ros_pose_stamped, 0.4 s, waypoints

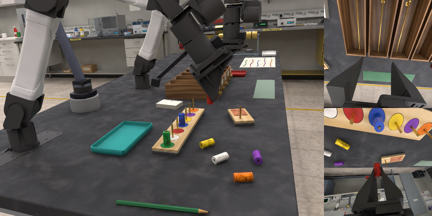R 480 -71 93, 48 28 -83, -50 87 1, 15. L 398 294 108, -2 0 -100, 2 100 0, 75. Camera 672 -710 287, -44 84 -31, 90 44 -7
right_pose: {position: {x: 0.4802, y: -0.0705, z: 0.0932}, orientation: {x: -0.244, y: 0.925, z: 0.079, w: 0.282}}
right_gripper: {position: 0.0149}
left_pose: {position: {x: 0.3978, y: 0.2943, z: 0.1081}, orientation: {x: -0.008, y: -1.000, z: 0.002, w: 0.011}}
left_gripper: {position: 0.0750}

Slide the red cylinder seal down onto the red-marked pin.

right_pose: {position: {x: 0.4205, y: -0.1214, z: 0.0812}, orientation: {x: -0.224, y: 0.927, z: 0.075, w: 0.290}}
right_gripper: {position: 0.0049}
